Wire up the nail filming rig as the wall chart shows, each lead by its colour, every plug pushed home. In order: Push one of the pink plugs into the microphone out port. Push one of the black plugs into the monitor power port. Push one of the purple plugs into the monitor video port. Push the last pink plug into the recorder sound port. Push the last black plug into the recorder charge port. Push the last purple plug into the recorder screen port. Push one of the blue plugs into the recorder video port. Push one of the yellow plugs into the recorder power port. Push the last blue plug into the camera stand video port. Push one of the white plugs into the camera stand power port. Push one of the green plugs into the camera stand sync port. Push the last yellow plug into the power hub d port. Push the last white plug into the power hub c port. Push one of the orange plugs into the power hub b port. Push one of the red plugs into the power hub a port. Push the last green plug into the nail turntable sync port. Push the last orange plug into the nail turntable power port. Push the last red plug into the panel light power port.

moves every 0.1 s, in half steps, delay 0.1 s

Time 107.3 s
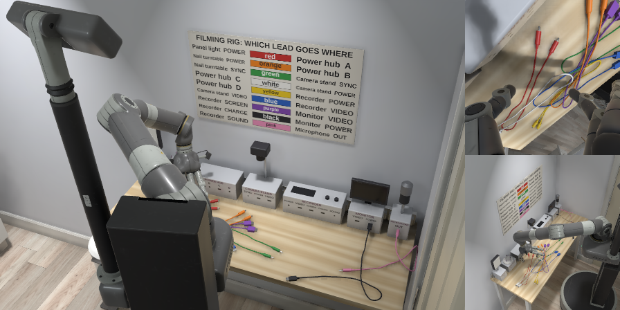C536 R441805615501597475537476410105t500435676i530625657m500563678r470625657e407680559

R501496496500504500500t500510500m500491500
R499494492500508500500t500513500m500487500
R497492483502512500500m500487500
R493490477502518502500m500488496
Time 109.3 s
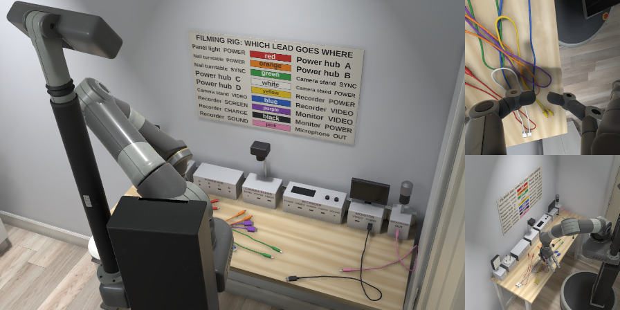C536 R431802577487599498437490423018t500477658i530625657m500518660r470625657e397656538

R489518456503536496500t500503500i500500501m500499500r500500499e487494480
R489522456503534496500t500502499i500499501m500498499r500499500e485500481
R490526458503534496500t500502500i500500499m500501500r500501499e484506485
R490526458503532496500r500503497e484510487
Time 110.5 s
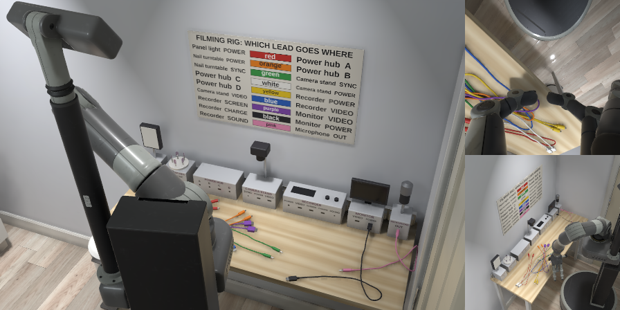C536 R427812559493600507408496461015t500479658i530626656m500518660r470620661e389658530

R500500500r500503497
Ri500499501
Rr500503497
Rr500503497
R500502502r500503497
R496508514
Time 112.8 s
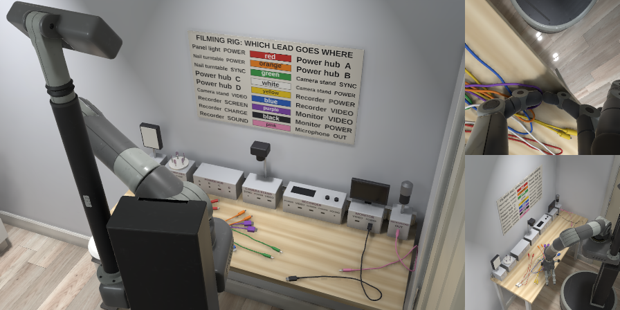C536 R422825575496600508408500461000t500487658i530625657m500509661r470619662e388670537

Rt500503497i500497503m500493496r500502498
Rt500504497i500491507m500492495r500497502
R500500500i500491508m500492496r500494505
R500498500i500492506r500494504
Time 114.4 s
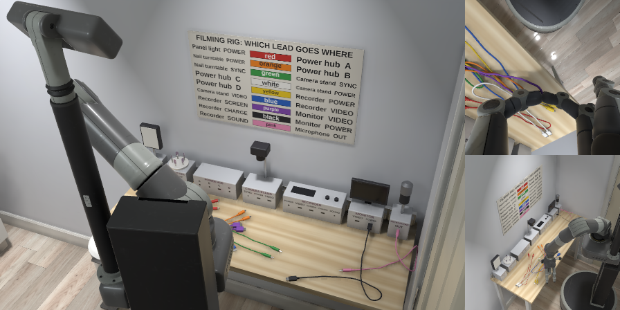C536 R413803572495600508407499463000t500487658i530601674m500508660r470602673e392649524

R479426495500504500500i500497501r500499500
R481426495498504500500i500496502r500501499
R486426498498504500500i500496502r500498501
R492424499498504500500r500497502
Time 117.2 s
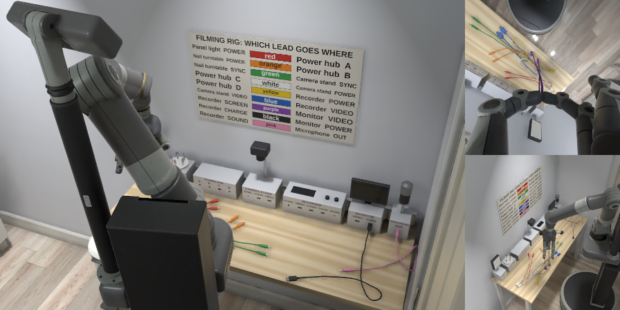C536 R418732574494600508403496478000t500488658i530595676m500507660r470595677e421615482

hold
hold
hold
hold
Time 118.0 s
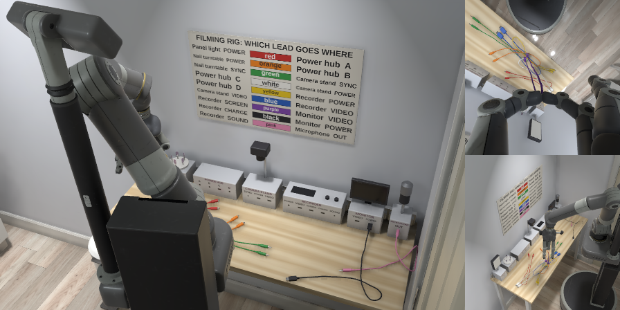C536 R418731574494600508403496478000t500488658i530595676m500507660r470595677e421615482

hold
hold
hold
hold
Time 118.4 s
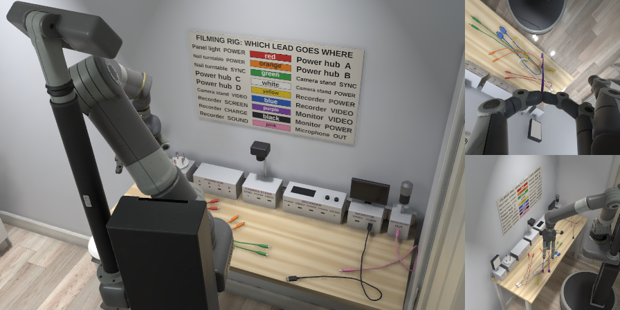C536 R418732574494600508403496478000t500488658i530595676m500507660r470595677e421615482

hold
hold
hold
hold
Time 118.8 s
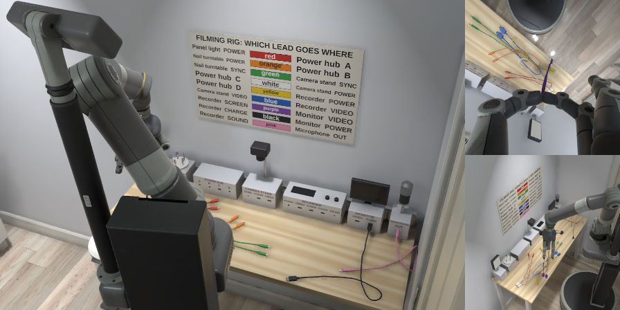C536 R418732574494600508403496478000t500488658i530595676m500507660r470595677e421615482

hold
hold
hold
hold
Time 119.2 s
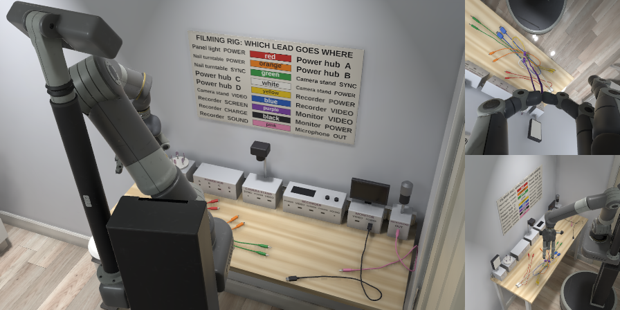C536 R418732574494600508403496478000t500488658i530595676m500507660r470595677e421615482

hold
hold
hold
hold
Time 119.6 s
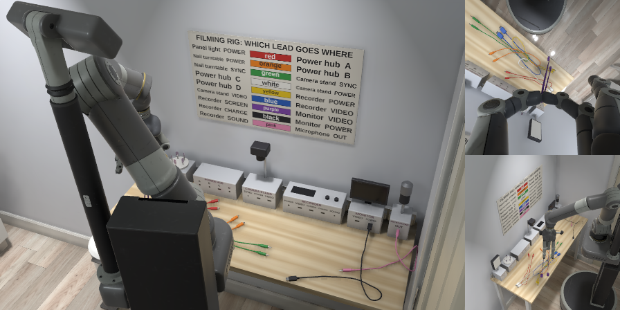C536 R418732574494600508403496478000t500488658i530595676m500507660r470595677e421615482

hold
hold
hold
hold
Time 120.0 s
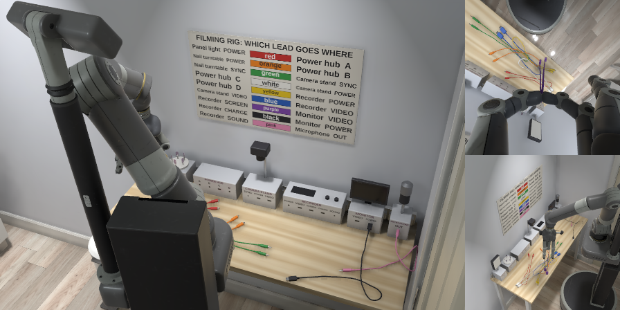C536 R418732574494600508403496478000t500488658i530595676m500507660r470595677e421615482

hold
hold
hold
hold
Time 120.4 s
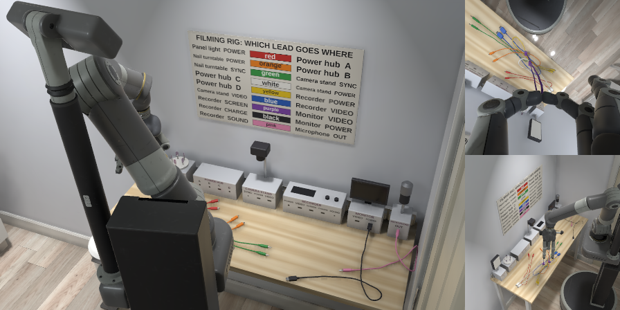C536 R418732574494600508403496478000t500488658i530595676m500507660r470595677e421615482

hold
hold
hold
hold
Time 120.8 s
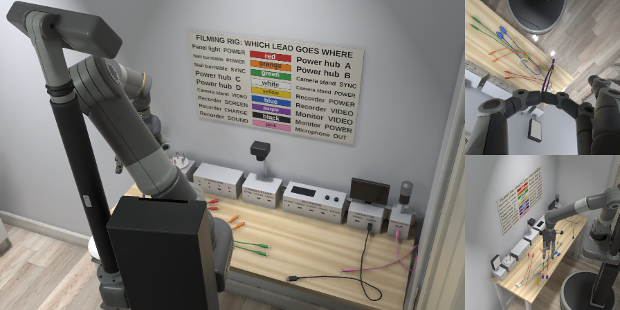C536 R418732574494600508403496478000t500488658i530595676m500507660r470595677e421615482

hold
hold
hold
hold
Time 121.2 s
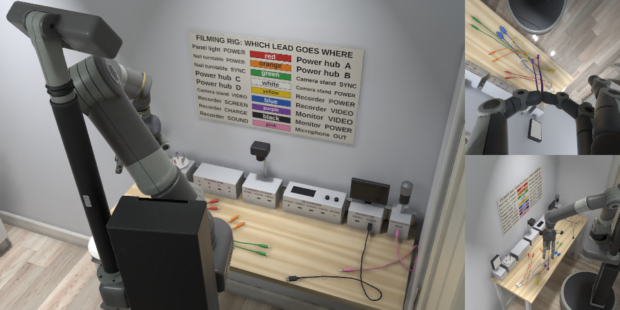C536 R418732574494600508403496478000t500488658i530595676m500507660r470595677e421615482

hold
hold
hold
hold
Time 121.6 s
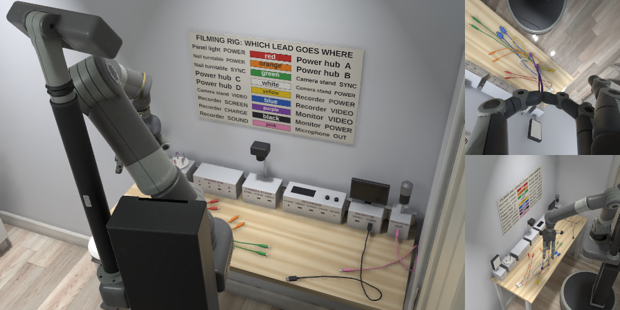C536 R418732574494600508403496478000t500488658i530595676m500507660r470595677e421615482

hold
hold
hold
hold
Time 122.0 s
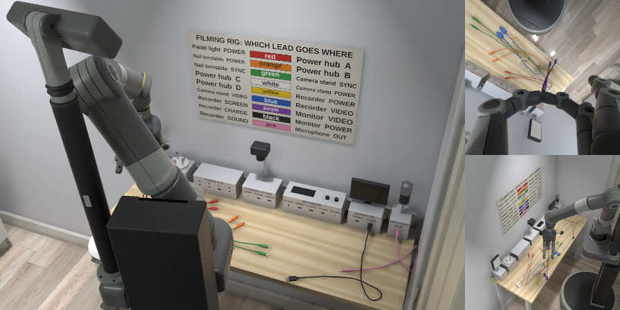C536 R418732574494600508403496478000t500488658i530595676m500507660r470595677e421615482

hold
hold
hold
hold
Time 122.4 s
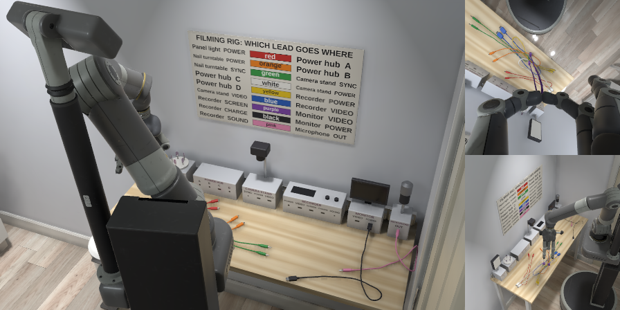C536 R418732574494600508403496478000t500488658i530595676m500507660r470595677e421615482

hold
hold
hold
hold
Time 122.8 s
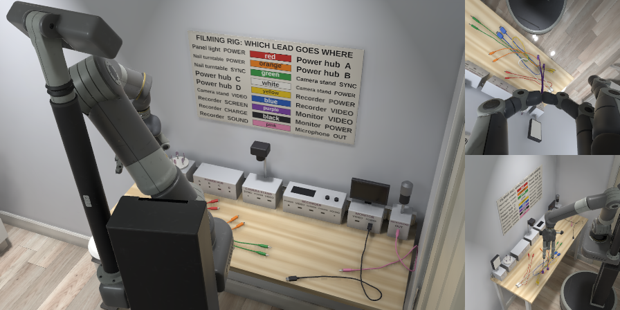C536 R418732574494600508403496478000t500488658i530595676m500507660r470595677e421615482

hold
hold
hold
hold
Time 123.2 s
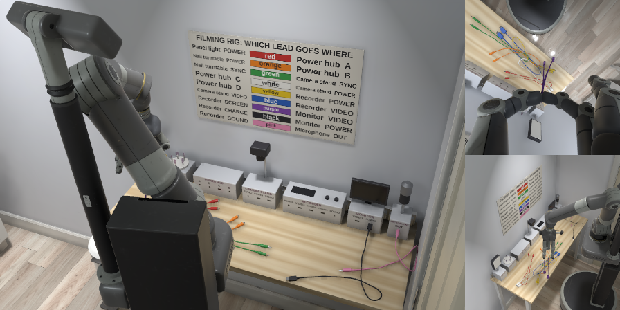C536 R418732574494600508403496478000t500488658i530595676m500507660r470595677e421615482

hold
hold
hold
hold
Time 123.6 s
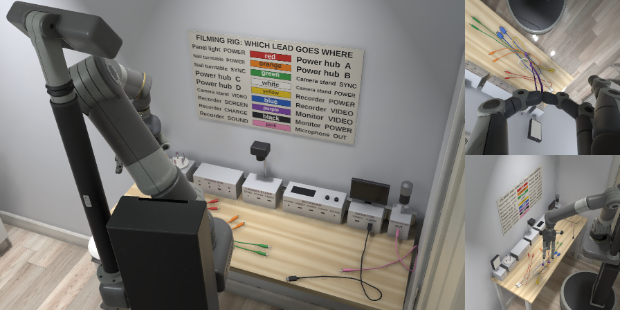C536 R418732574494600508403496478000t500488658i530595676m500507660r470595677e421615482

hold
hold
R506498501500502500500
R514494502500504500500
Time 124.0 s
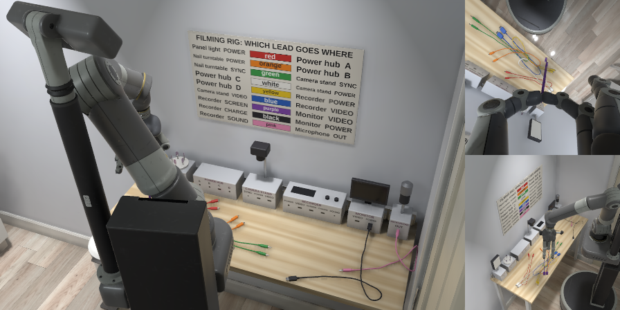C536 R418731574494600508403496478000t500488658i530595676m500507660r470595677e421615482

R524490502500506500500
R534488503500508500500
R544484505500508500500
R554480506500510500500e482508497
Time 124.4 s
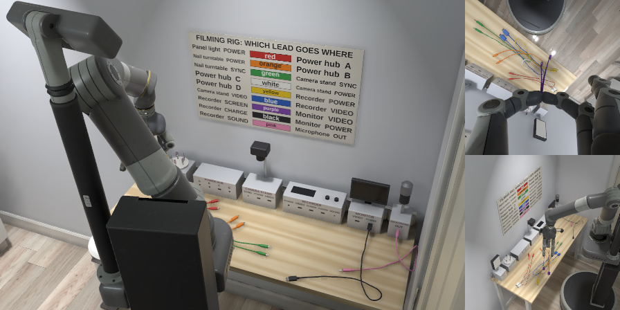C536 R424729575495600508402496483000t500488658i530595676m500507660r470595677e422614482

R564476508500514500500e458518500
R573474509500516498500e452522509
R586474509500518498500e448528524
R598476509498520500500e462522537
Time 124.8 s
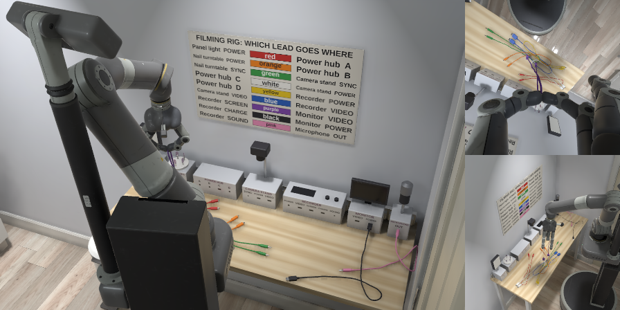C536 R439724577496600509400496494000t500488658i530595676m500507660r470595677e413619484

R610476509498522500500e499504544
R620478508500524498500e526490544
R625482505500524498500e539486547
R623486505500522498500e547486550
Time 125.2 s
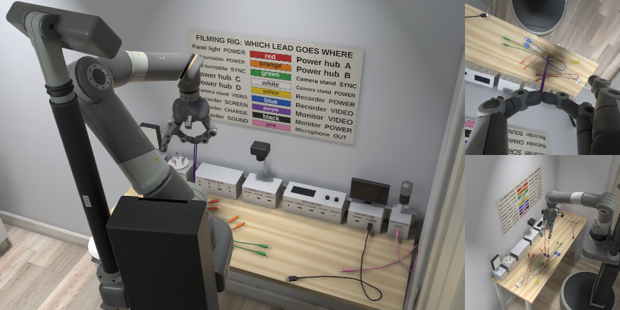C536 R460719578497600509400496509000t500488658i530595676m500507660r470595677e415619491

R617498504500520498500e549490550
R609510501500518498500e549492548
R598518497500516498500e546494544
R586526493500512498500e542498541
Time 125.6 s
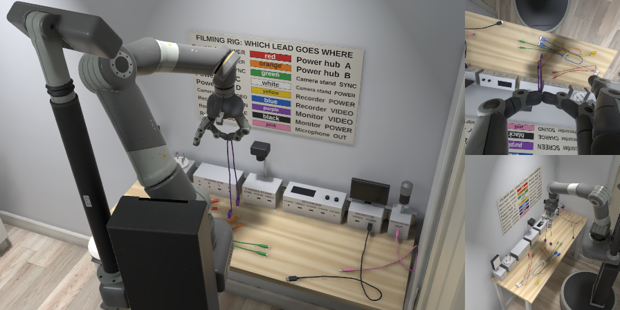C536 R486719578498600509403496524000t500488658i530595676m500507660r470595677e427616502

R578532494500510498500e538502542
R574536493500510498500e522512556
R574542491500508498500e500530579
R575552487500506498500e493548600
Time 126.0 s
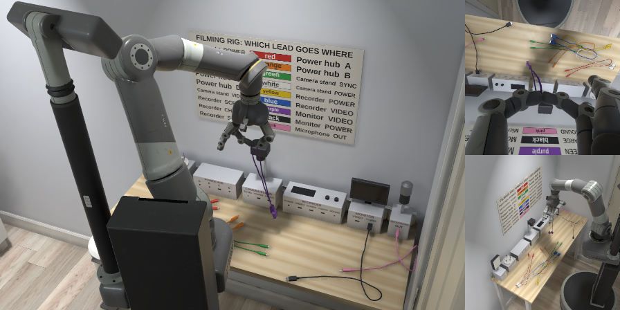C536 R505725576498600509406496533000t500488658i530595676m500507660r470595677e435617513

R579564484502506498500e500562615
R586574481502506498500e526560605
R587584475500504498500e558548584
R585590473e574544572
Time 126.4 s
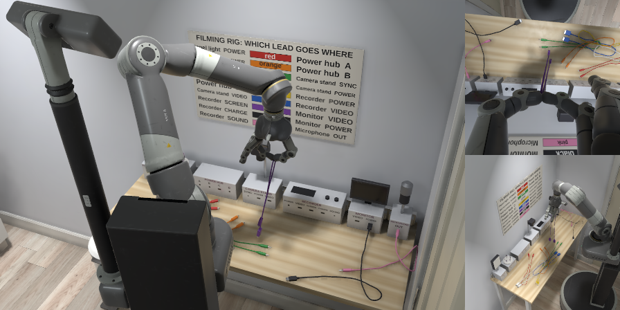C536 R522739573499600509407496537000t500488658i530595676m500507660r470595677e438629537

R582596470
R580600470
R582598470
R582596468
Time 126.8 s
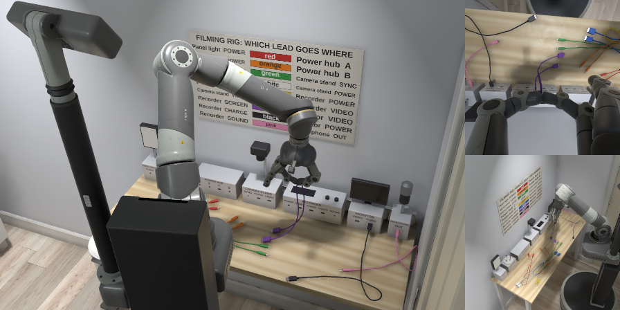C536 R541760566499600509407496538000t500488658i530595676m500507660r470595677e458640552

R584596468
R583594470
R583592470e592576522
R580590470e594572508
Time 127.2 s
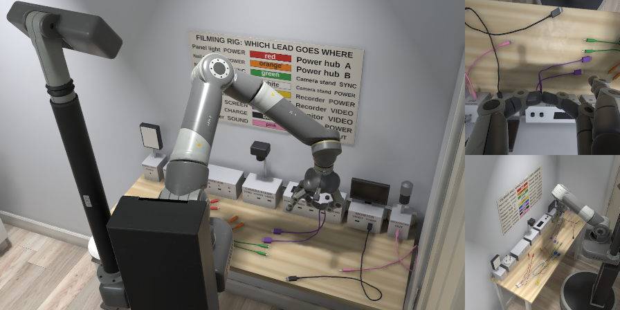C536 R562785558499600509407496538000t500488658i530595676m500507660r470595677e486660562

R573584473e590562496
R566574476e576558492
R558564481e562556491
R551556486e552552492
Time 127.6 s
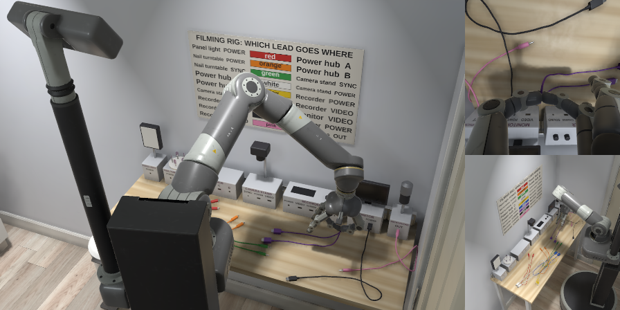C536 R576801552499600509407496538000t500488658i530595676m500507660r470595677e501671560

R545548487e544546491
R538540488e536542491
R530532490502502498500
R521524493
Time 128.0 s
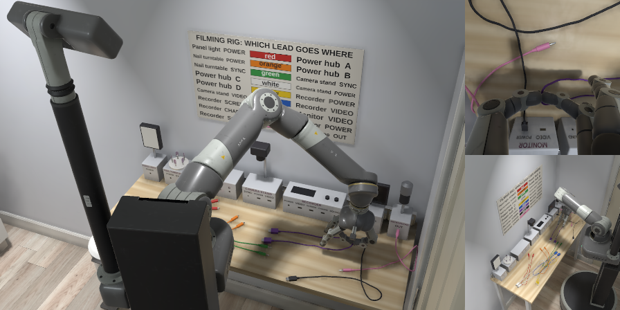C536 R586812548499600509407496538000t500488658i530595676m500507660r470595677e511682558

R515516494500500498500
R509510497t500503498i500501499m500495497r500501499
Rt500499499i500511494m500501498r500511494
Rt500492500i500521487m500509500r500517491
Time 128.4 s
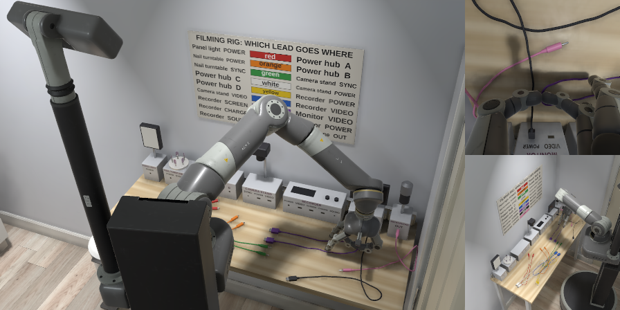C536 R590816547500600510408496538000t500488658i530595676m500507660r470595676e515686557

Rt500490500i500522486m500513500r500522487
Rt500490500i500516489m500512500r500518488
Rt500494500i500510492m500507500r500511491
Ri500507495r500506494
